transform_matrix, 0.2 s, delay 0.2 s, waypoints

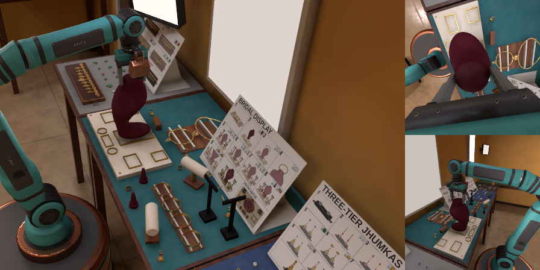R 420 183 281, 0 0 -100, 94 34 0, 78. Camera 473 -1267 1125, 12 79 -60, 99 -11 6
matrix: -0.342 0.940 0.002 0.420 0.940 0.342 0.000 0.183 -0.001 0.002 -1.000 0.281; gripper: 0.078

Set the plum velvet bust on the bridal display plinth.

matrix: -0.343 0.939 0.000 0.417 0.939 0.343 -0.001 0.183 -0.001 0.000 -1.000 0.278; gripper: 0.068
